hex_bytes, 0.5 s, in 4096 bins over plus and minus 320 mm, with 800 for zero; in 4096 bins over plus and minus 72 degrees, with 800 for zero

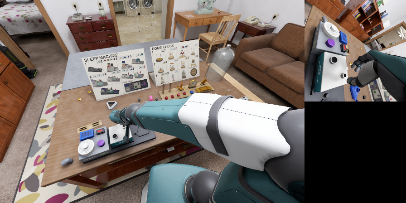R -155 524 304, 4 97 24, -91 -6 41, 30, tips 15 24 125, 24 71 127, 6 68 125. Base. Head 7 50. Camera 653, 0 76 65, 100 0 0

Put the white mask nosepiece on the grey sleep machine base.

8008008008008008000008007427EE7EC8B57EE7F48D27F6800800800800800
